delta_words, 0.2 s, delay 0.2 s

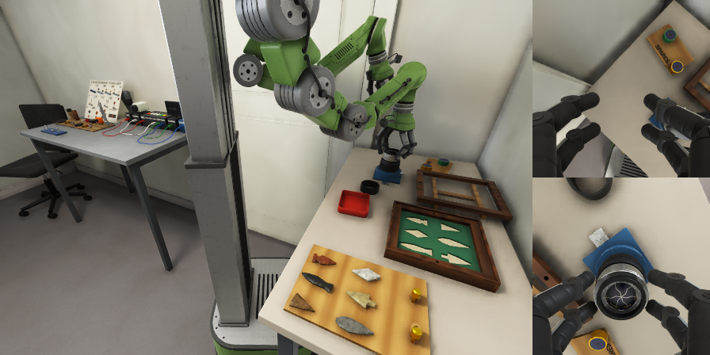R 443 363 801, 0 100 0, -46 0 89, 54, tips 18 -35 147, 18 35 147, -18 34 147, -18 -35 147. L 452 210 961, 36 93 8, 22 0 -98, 45, tips 18 31 147, 18 -31 146, -18 -31 146, -18 31 146. Base. Camera 459, -2 49 87, 100 4 0

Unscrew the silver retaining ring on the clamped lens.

R right 0 cw 52 open 1t500500500i500500500m500500500r500499500 L right 0 open 1t500500500i500500500m500500500r500500500 B500500500
